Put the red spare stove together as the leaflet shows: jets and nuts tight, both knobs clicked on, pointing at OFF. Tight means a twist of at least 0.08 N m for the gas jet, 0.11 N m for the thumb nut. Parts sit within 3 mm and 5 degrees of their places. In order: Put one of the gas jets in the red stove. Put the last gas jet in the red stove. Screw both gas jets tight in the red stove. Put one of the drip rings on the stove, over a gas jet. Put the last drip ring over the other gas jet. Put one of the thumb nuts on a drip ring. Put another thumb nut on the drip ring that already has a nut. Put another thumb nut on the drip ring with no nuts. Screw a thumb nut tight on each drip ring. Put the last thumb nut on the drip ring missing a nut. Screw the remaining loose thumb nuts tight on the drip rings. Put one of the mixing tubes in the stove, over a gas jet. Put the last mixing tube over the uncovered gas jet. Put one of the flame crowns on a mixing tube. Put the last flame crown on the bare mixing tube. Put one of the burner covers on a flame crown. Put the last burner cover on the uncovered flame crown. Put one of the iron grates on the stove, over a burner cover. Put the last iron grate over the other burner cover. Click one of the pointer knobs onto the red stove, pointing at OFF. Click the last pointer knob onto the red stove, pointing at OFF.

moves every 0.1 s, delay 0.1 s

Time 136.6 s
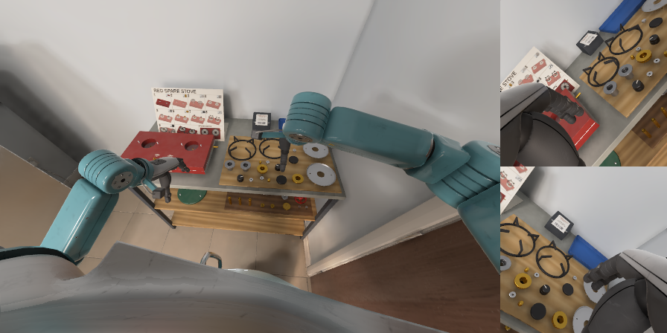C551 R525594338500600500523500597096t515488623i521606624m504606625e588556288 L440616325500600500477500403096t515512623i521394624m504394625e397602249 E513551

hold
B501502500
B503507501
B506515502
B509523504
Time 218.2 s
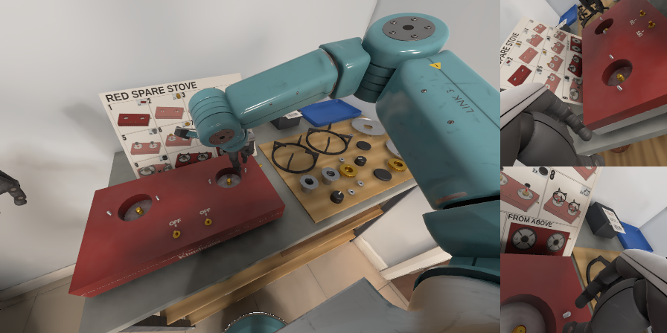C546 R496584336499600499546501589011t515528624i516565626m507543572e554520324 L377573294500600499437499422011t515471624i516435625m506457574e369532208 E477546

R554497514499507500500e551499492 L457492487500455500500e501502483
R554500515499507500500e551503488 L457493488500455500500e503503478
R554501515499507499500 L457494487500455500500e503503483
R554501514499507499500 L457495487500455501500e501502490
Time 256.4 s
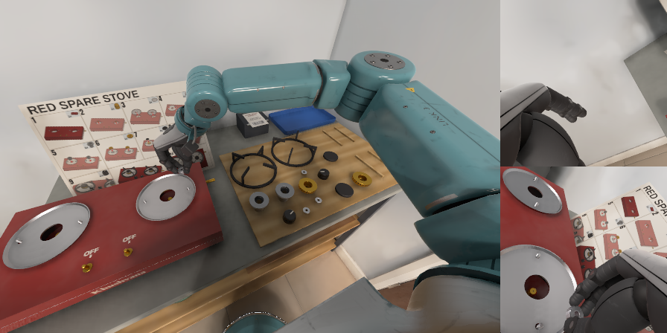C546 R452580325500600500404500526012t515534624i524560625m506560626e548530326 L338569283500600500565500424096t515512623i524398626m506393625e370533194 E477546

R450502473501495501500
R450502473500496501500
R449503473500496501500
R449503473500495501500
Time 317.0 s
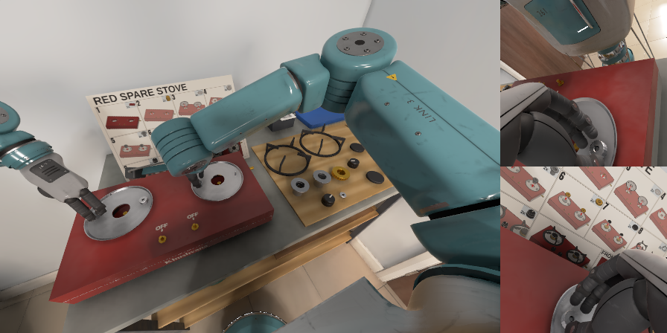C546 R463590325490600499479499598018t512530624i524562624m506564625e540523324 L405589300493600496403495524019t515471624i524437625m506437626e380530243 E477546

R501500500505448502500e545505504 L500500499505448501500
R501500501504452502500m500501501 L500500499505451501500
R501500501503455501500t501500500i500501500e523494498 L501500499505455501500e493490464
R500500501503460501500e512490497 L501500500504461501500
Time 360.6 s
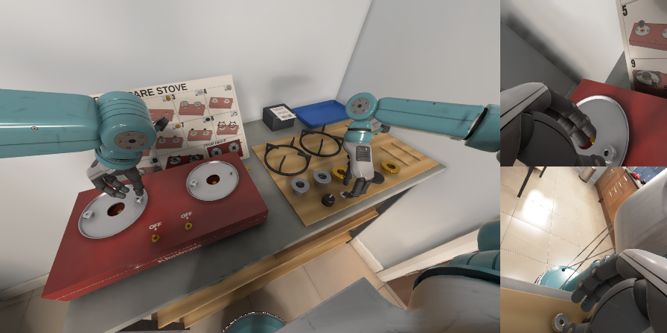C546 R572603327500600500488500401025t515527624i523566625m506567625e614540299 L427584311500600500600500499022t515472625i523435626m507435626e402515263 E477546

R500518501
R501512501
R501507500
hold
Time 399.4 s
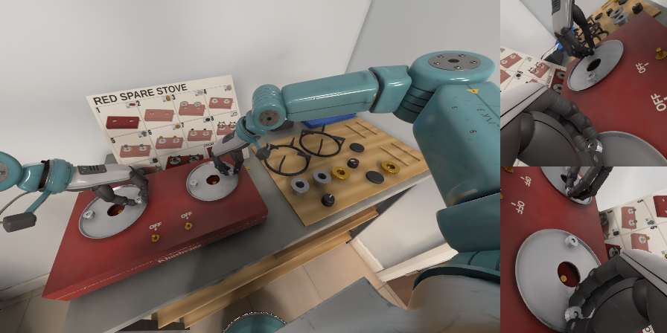C546 R485592335506600504403505525010t513534624i524559625m506559625e576530324 L427592312511599505424512436011t516467624i524440625m506443625e373540230 E477546

R500501501504546502500t507514496 L500501500504546501500t498490497i499505498
R499501501505551502500 L501501500505550502500t498489497i499506498m500506497
R499501501505553502500 L501501500505552503500t497487496i499507498
R499501501505553502500e451498506 L501501500505553503500i499507498
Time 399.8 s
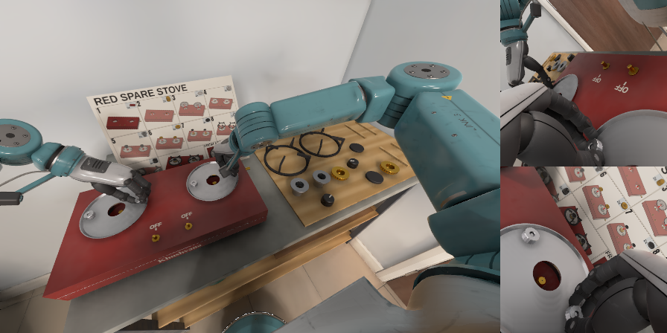C546 R485593335507600505439500580010t514534624i524559625m506559625e570534326 L427593312512599504401512497011t518467624i524440625m506443625e378546242 E477546

R499500501506553502500e446495503 L500501499504553503500t494487496e534495544
R500500501506553501500e443492498 L500501498504554503500
R500500500505553501500e443481491 L500501498504554503500e537490535
R500500500505550500500e447473486 L498500498504549503500t499488496m500502499e532485527
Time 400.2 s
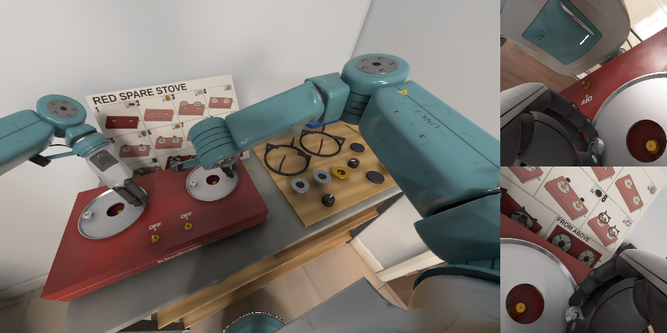C546 R485592335508599506510493599010t512533624i524559625m506559624e550531326 L427592312512599502427508567009t513467624i524440625m506446624e392545260 E477546

R499499501504532500500t509515496i498494498e465479488 L497500498503532503500t500487496
R499499501502513500500 Lt502487496
Rt511515496 Lt505487496i499509497m500501500
R500500501500501499500
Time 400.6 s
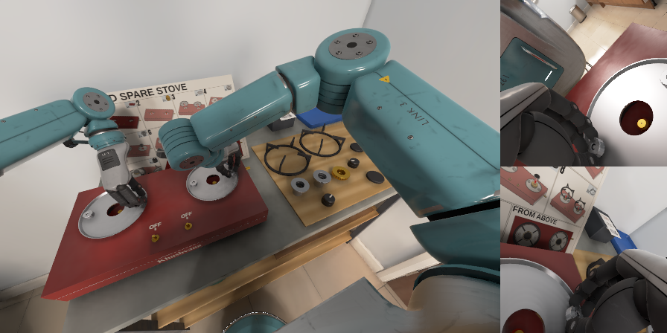C546 R484592335509599507546490588010t514534624i524559625m506559624e536524323 L428592311512599501457504590007t510466623i524440625m506447623e401541267 E477546

hold
hold
R501499502t503508498i499497499m500497499 L496500499t503493499i499505499
R501498503499497499500t499500500i500499500m500499500 L497499498500496502500t501500500i499500500m500500499
R501496503498478499500t500499500i500501500m500501500e519486501 L497497498498479501500t500501500i500499500m500499500
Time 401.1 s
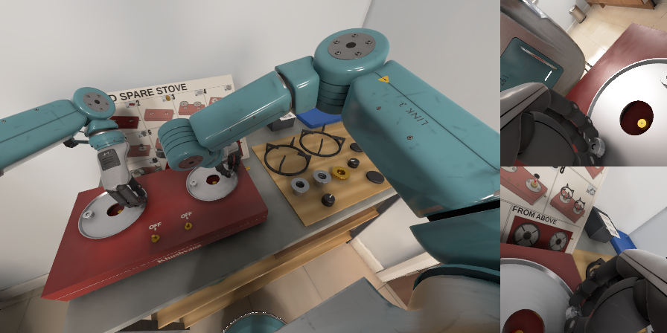C546 R484592335510599507546490588011t515533625i524559625m505559624e535524323 L428592311512599501457504590007t510466624i524440625m506447623e401541267 E477546

R500494502496457498500t501499500i500502500m500502500e536481502 L497495499496459500500t500501499i500498499m500498500e473499478
R500493500495445497500t501500499i500504500m500503500e550485503 L498494500495448499500t501501500i500497500m500497501e465499469
R500495500495443497500t500500499i500504500m500504500e557494503 L498495500495446499500i500496500m500497500e462499461
R501498500495442498500t500499499m500502500e558501501 L499497501495446499500t502502500m500493500e464499458
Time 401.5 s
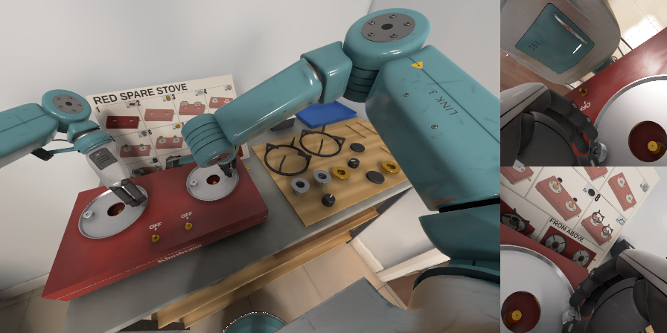C546 R484590336509599506497494600016t515530625i524561625m505560624e548518324 L428590311512599502420508560012t509468624i524438625m506445624e392541260 E477546

R501502500495443498500t500498500i500502500m500502500 L499499501496446498500t503502500m500493501
R500503500495448498500t500499500m501502500 L499500500496450498500t504502500m500494501
R500505500495452498500m501502500e529506496 L498500500496455498500m500496501e479492462
R500503501497463499500m501501501e518501497 L498499501497457498500
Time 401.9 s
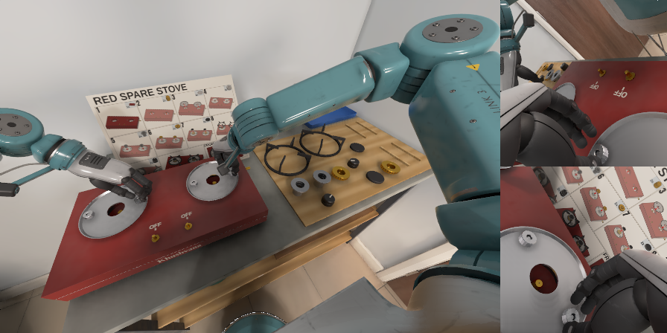C546 R484591335507600505427502568020t515529624i524564625m506563624e569521323 L428590311511599504401512490019t513471624i524436625m506438624e379541243 E477546

R500500502499480501500i500501501m500501501 L499500500497456498500t501500501
R500500501 L499500500497456498500e492477475
L499500500497461498500t501500500
L500499500497466499500
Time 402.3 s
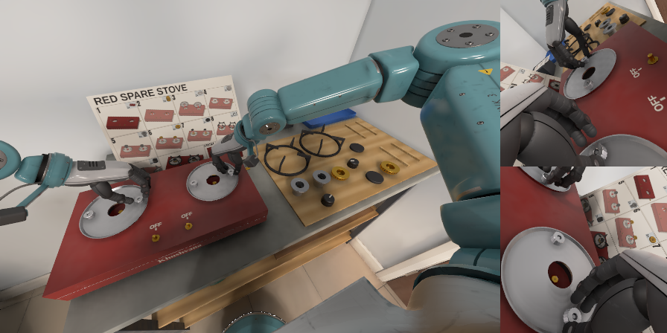C546 R484592336506600505408504539021t515529624i524565626m506565625e573522323 L427590312510599505427511433021t514471625i524435625m506436625e374534231 E477546

L501499499497469499500
L501499499497468498500e501493498
L500500500497465498500
L499501501497463499500
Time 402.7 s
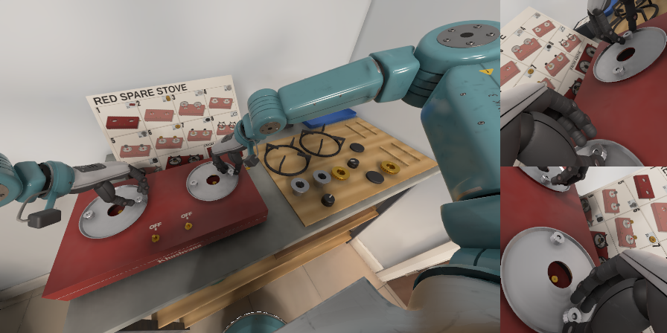C546 R484592336506600505408503539022t515528624i524565626m506565625e573521323 L427590312510599505465508407021t515471624i524435625m506436625e374526228 E477546

L499499502497458499500
L500499501497452498500e513496529
L500501501497448498500
L499502501496446498500e526492544
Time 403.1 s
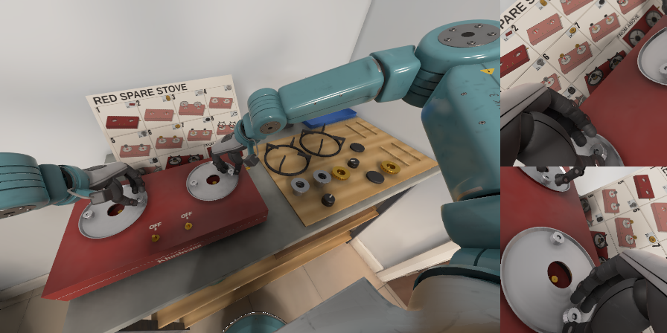C546 R484592336506600505408503539022t515528624i524565626m506565625e574521323 L427590312509599506524504403021t515471624i524435625m506435625e377526235 E477546

L499504500495446498500
L500506499495447499500e532499543
L500506499495462499500e526500531
L500503500497482500500e514499515
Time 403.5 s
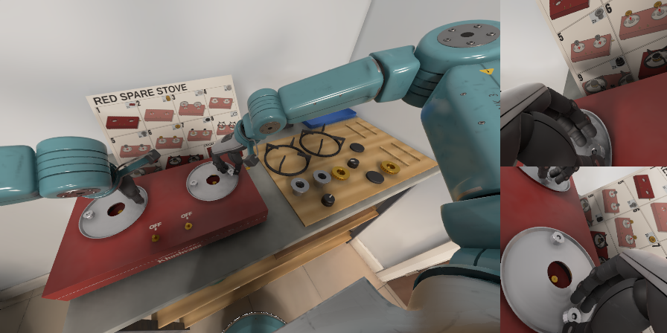C546 R484592336506600505408504539022t515528624i524565626m506565625e573521323 L426591312507600506585497447021t515471624i524435625m506435625e388525253 E477546

L500501499
hold
hold
R501502501499500502500t500504500i500494500m500496500 L501502500499500502500t500496500i500503500m500503500
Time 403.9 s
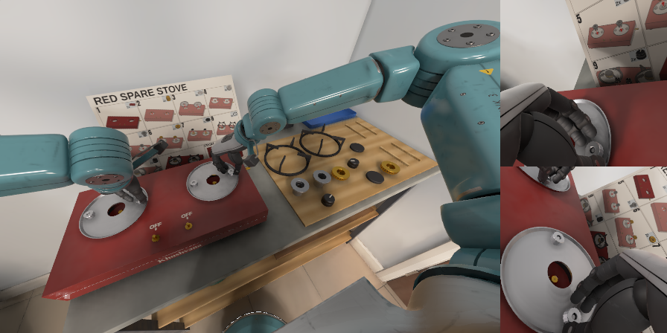C546 R484592336506600505408503539022t515528624i524565626m506565625e573521323 L426592312506600505592496461021t515472624i524435625m506435625e391525257 E477546

R502503501498500504500t500505500m500495500 L501503500498500504500t500495500i500504500m500504500
Rt501500500i500493499m500495500 L501503500t500501500i500504500
R501503501t500499500i500493499m500495500 Li500504500m500504500
Ri500498499m500495500 Lt500502500i500504500m500504500
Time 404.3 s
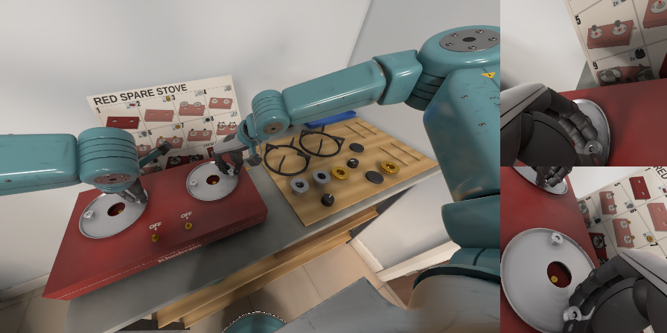C546 R484592336502600503408501539015t515531624i524560626m506560625e575523323 L427592312503600503592499461016t515470624i524439625m506439625e392525258 E477546

Rm500495500 L500503500500501501500i500504500m500504500
R501503500500503500500t500501500i499498500m500499500 L500503500500504501500i500504500m500499500
R501503500500507500500t501509498i498493499m500496498 L501504500500507500500
R501503500500508500500t502517495i498489497m499493496 L500504500500508500500t501492498i499503498m500504498
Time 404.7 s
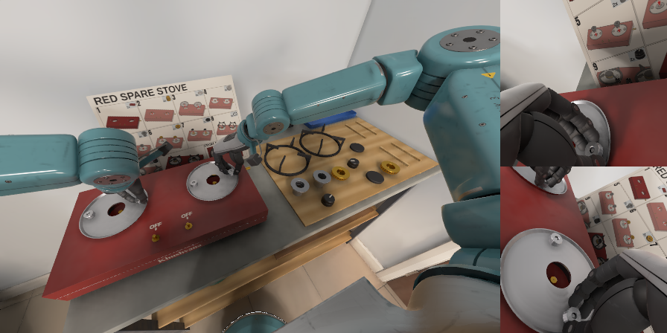C546 R484592336502600503409501540014t515529624i524559626m506557626e575523323 L427592312502600504591500459015t515471624i524443625m506441625e392524258 E477546

R501503501500508500500t503523492i497486495m499489494 L500504499500508501500t501483496i498507497m500509497
R501503501501508500500 L500504499500508501500t502477492i497510495m499512495
R501502501501509500500t504522492i497486494m500489494 L500503500500509501500t501479493
R501502501500509500500 L500503500500509500500i497512496m499511495
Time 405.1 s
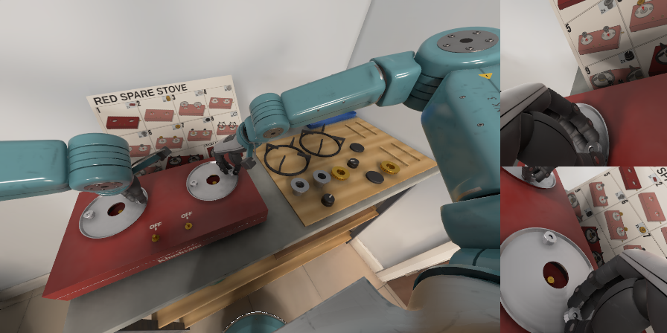C546 R484592336502600503414500550010t514532624i524557626m506556625e575523323 L427592312502600504586500449011t517468624i524443625m506442625e390524256 E477546

R501502501500509500500 L500503499500508500500t500480493
R501502501501509500500e496499501 L499503499500508501500
R501502501501508500500 L500503499500508501500
R501502501500505500500 L500503499499506500500
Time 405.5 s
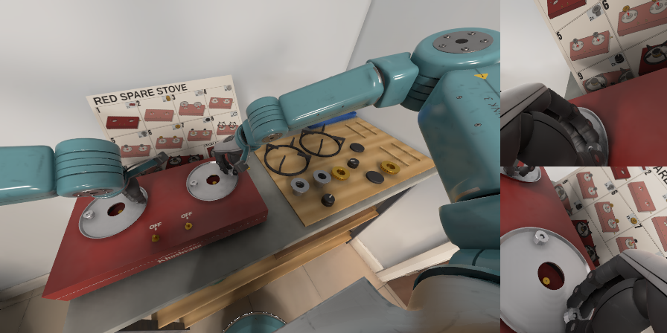C546 R484592336502600504421499561009t513532624i525556625m507557625e573523323 L427592312503600505580501440010t518468624i523443625m505443625e388524254 E477546

Lt497480493i498512495
Rt508523492i496488495m498488494
hold
hold
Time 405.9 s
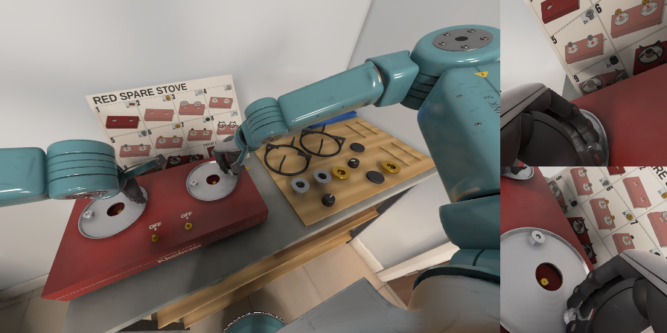C546 R484592336502600504423499564009t512532624i525556625m507557625e573523323 L427592312503600504577501436009t518467624i524444625m505443625e388524252 E477546

R501502501500504499500 L499503499500503500500
R501502501501507499500 L499503499500506500500
R501502501501508500500 L499503499500507501500t496481493i498510496
R501502501500507500500 L499503499500507501500e497497495
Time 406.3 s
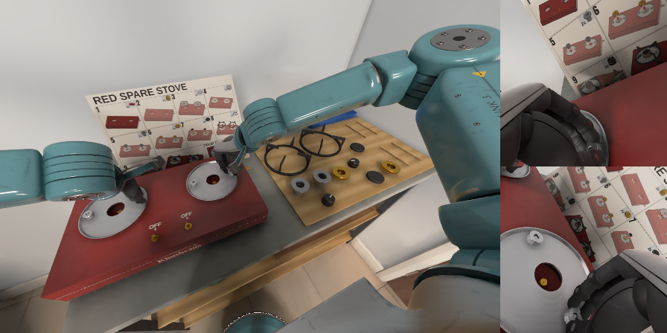C546 R484592336502600504426499567010t512532624i524557626m505556625e572523323 L427592312503600505574501433009t518467624i524444625m505443625e387525251 E477546

R501502501500508500500 L499503499500507500500
R501502501501508500500t509523492i497486495 L499503499500508500500t494481493
R501502500501508500500 L499503500500508500500
R500502500500507500500i496485494m500493497 L499503500500507500500
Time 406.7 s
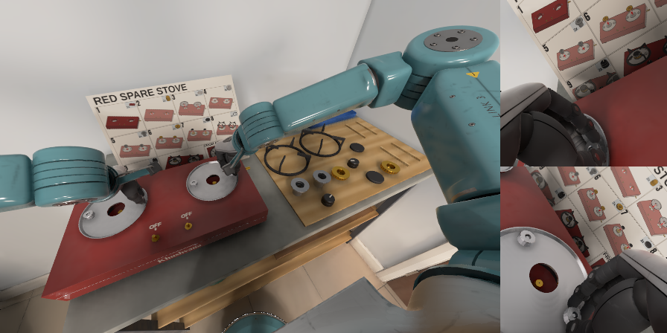C546 R485592336502600505433498575008t513532624i524557626m505553624e570523324 L427592312503600505567502426008t519467623i525445625m505443625e385524249 E477546

L499503500500505500500
R499502500500502499500t508522492i496483493m500495498
Lt492481493i497508497m501511495
hold
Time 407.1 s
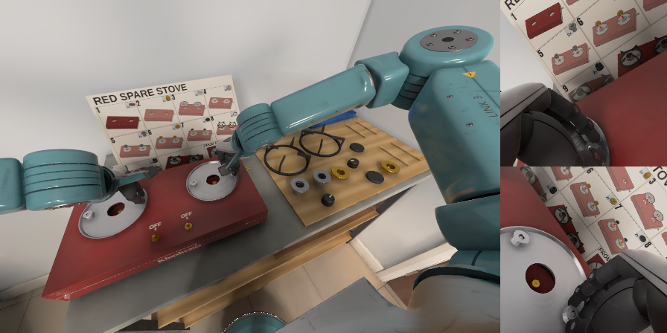C546 R485592336502600505438498579007t513533624i524558626m505552623e569523324 L427592312503600505562502422008t519467623i525445625m505443625e384524248 E477546

hold
R499502499500503500500m501497499 L499503500500503500500t490481493i498509496m500511495
R499502499500505500500t508522492i494483493 L500503500500506500500
R498502499500507500500e492498501 L499503500500508500500
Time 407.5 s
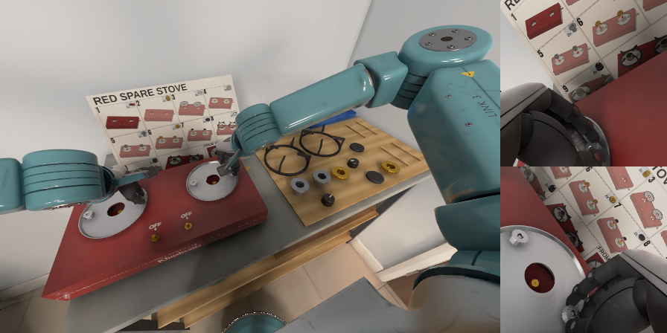C546 R485592336503600505440498580006t514533624i527557626m505551623e568523324 L427592312503600505561502421009t519467624i524444625m506443625e384524248 E477546

R498503499500507500500 L499503500500508500500
R498503499500507500500 L499503500500508500500
R498503499500507500500 L500503500500508500500
R498503499500507501500t510522492i495482492m500498499 L500503500500508500500t500480493m500510495
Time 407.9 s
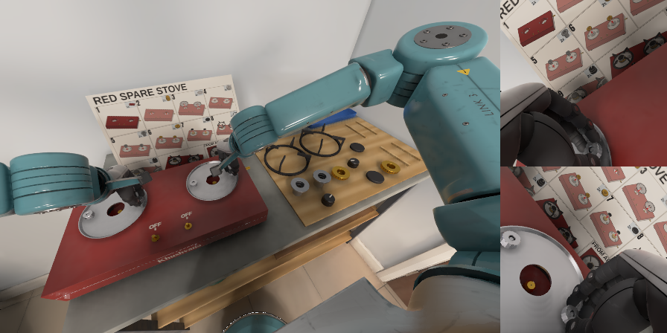C546 R485592336503600505448497585006t513533624i526557626m506551623e566522324 L427592312503600505553503415009t510468624i524445625m505443625e382525245 E477546

R498503499499507501500 L500503500500508500500
R498503499499505500500
Lt501480493
Rt511523491i492483492
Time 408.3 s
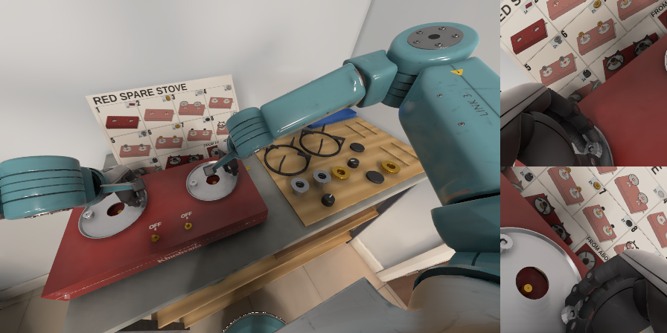C546 R485592336503600505456497590006t513533624i528556626m506552624e564522325 L427592312503600505545504411009t511468624i524444625m505443625e381525243 E477546

hold
hold
R498502499500503500500t512523491i498482493 L500503500500504499500t502480492
R498502498500506501500i500481492 L500502500500508499500
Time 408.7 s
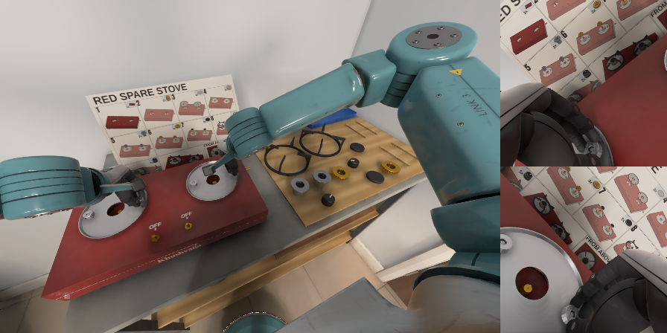C546 R485592336504600505456497590007t513533624i520559626m506552623e563522325 L427592312503600505545504411009t511468624i524444625m505443625e381525243 E477546

R497502498500508501500 L500502500500509499500
R496502498500508500500 L501502501500509500500
R496502498500507500500t511522492i496479491m500500501e487498500 L501502501500509500500
R496502498500507500500e488498500 L501502501500508500500
